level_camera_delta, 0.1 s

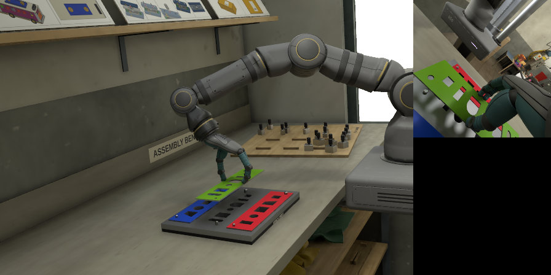R 31 344 1122, 2 100 0, 86 -2 -51, 44, tips 12 11 105, 18 67 106, 3 69 105. Base. Camera 433, -2 21 98, 99 10 0

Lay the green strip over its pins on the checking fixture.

R501499502500500500485t501517498i500490499m500494499 B500510500
